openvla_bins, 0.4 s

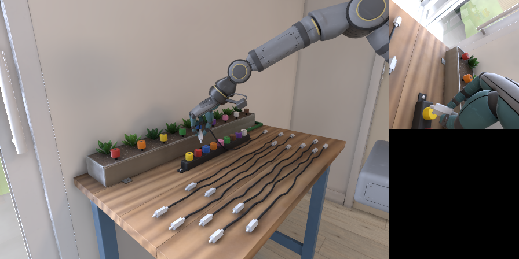R 17 10 718, -3 85 52, -99 6 -15, 4, tips 13 27 104, 13 49 105, 6 38 52. Base. Camera 354, -1 -95 -30

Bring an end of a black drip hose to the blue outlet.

146 121 145 169 87 130 0 128 128 128 128 128 128 128 128 128 128 128 128
